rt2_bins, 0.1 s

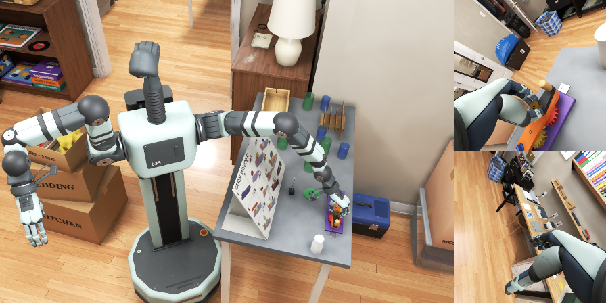R 381 -411 406, 0 0 -100, 100 0 0, 81, tips 13 -10 103, 18 89 104, 3 90 105, -11 90 102. L 419 615 68, -1 1 -100, -76 -66 0, 17, tips 14 -26 104, 20 -53 105, 5 -57 105, -8 -34 50. Base. Camera 1174 -143 1382, -66 25 -71, 33 94 1

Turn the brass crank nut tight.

0 128 128 128 128 128 128 0 128 128 128 128 128 128 128 128 128 128 128 128 128 128 128 128 128 90 250 127 127 128 128 128 128 128 128 128 128 128 128 128 128 128
